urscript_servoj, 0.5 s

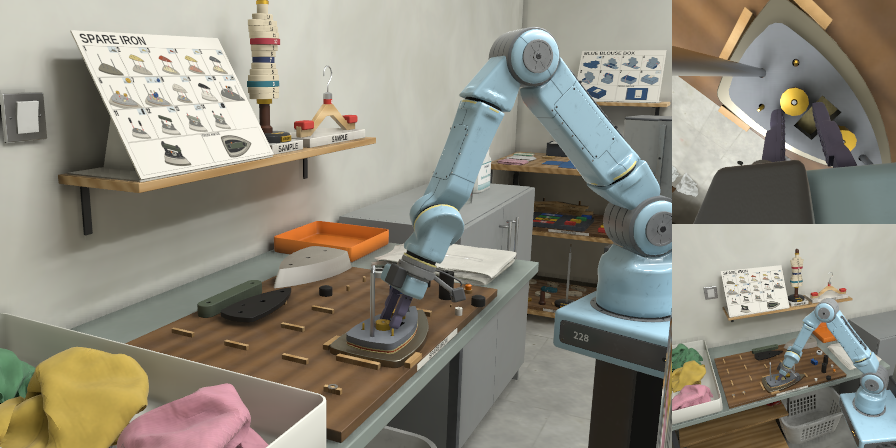R joints 35 36 5 122 -10 -1 4, 500 -252 68, 38 -16 -91, -42 -91 -1, 29. Torso joints 527. Base. Camera 1424 516 513, -69 -69 -22, -70 71 0
servoj([0.6142, 0.6224, 0.0947, 2.1220, -0.1793, -0.0244, 0.0740])
rq_move(152)
set_torso([0.527])
set_base([0.000, 0.000, 0.0000])

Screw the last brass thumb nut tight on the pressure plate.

servoj([0.6047, 0.6384, 0.0919, 2.0785, -0.1820, 0.0022, 0.0702])
set_base([0.000, 0.000, -0.0005])
